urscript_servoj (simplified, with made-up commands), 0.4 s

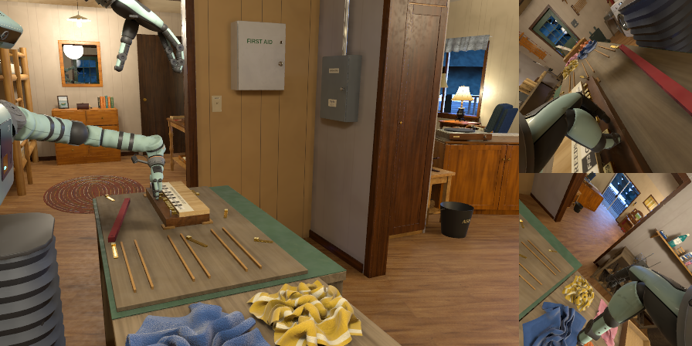R joints 28 133 3 93 155 -91 39, 379 -412 521, 0 0 -100, 100 0 0, 81, tips 13 -10 103, 18 89 104, 3 90 105. L joints 54 62 -54 59 148 -94 -61, 507 366 60, -5 0 -100, -4 100 0, 13, tips 13 -21 104, 12 -57 106, 6 -36 58. Torso joints 287. Base. Camera 258 -1178 506, 39 89 -23, 92 -40 1
right: servoj([0.4854, 2.3129, 0.0510, 1.6145, 2.6982, -1.5843, 0.6821])
right: rq_move(0)
right: set_thumb([0.013, -0.010, 0.103])
right: set_index([0.018, 0.089, 0.104])
right: set_middle([0.003, 0.090, 0.105])
left: servoj([0.9510, 1.0878, -0.9511, 1.0266, 2.5764, -1.6348, -1.0691])
left: rq_move(215)
left: set_thumb([0.013, -0.021, 0.104])
left: set_index([0.012, -0.057, 0.106])
left: set_middle([0.006, -0.036, 0.058])
set_torso([0.287])
set_base([0.000, 0.000, 0.0000])

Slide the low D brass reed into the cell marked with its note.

right: servoj([0.4793, 2.3132, 0.0541, 1.6131, 2.6973, -1.5816, 0.6805])
left: servoj([0.9441, 1.0887, -0.9494, 1.0894, 2.5497, -1.5936, -1.0342])
left: rq_move(212)
left: set_index([0.013, -0.058, 0.105])
left: set_middle([0.006, -0.035, 0.060])
set_base([0.000, 0.000, 0.0002])
